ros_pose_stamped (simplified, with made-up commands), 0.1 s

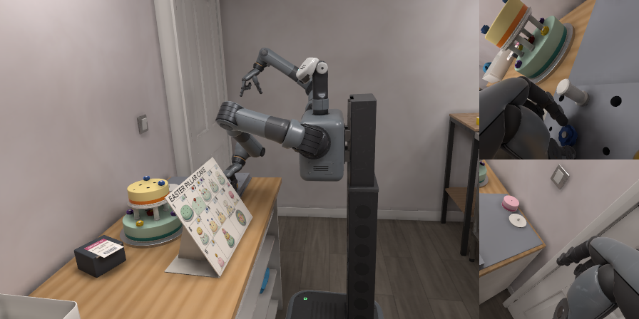R 462 -529 435, -1 0 -100, 90 43 -1, 71, tips 17 -13 122, 29 104 124, 6 43 75, -13 40 66. L 456 37 57, -10 18 -98, -63 -77 -7, 14, tips 17 -25 123, 25 -67 125, 6 -43 74, -13 -40 67. Base. Camera -22 1496 671, 26 -92 -29, -96 -25 -8
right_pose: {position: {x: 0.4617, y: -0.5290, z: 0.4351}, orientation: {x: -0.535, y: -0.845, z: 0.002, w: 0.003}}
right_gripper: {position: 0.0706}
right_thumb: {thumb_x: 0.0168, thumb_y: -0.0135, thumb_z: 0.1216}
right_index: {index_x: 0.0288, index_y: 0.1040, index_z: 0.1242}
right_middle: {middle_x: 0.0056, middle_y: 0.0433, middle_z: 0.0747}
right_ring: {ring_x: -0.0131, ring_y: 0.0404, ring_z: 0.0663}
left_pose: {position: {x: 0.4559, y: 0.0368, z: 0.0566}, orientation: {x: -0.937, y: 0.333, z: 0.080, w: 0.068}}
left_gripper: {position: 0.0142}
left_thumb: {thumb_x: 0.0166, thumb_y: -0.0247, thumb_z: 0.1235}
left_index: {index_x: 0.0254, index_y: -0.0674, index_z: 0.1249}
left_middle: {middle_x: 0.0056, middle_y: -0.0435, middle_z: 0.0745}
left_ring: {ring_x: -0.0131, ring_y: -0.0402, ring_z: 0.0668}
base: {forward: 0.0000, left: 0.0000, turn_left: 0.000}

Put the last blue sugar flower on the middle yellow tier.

right_pose: {position: {x: 0.4615, y: -0.5289, z: 0.4352}, orientation: {x: -0.536, y: -0.844, z: 0.002, w: 0.004}}
right_gripper: {position: 0.0701}
right_thumb: {thumb_x: 0.0165, thumb_y: -0.0127, thumb_z: 0.1220}
right_index: {index_x: 0.0294, index_y: 0.1048, index_z: 0.1242}
right_middle: {middle_x: 0.0056, middle_y: 0.0433, middle_z: 0.0748}
right_ring: {ring_x: -0.0132, ring_y: 0.0404, ring_z: 0.0659}
left_pose: {position: {x: 0.4563, y: 0.0366, z: 0.0536}, orientation: {x: -0.937, y: 0.333, z: 0.079, w: 0.068}}
left_gripper: {position: 0.0000}
left_thumb: {thumb_x: 0.0171, thumb_y: -0.0317, thumb_z: 0.1230}
left_index: {index_x: 0.0249, index_y: -0.0605, index_z: 0.1244}
left_middle: {middle_x: 0.0056, middle_y: -0.0434, middle_z: 0.0746}
left_ring: {ring_x: -0.0131, ring_y: -0.0402, ring_z: 0.0669}
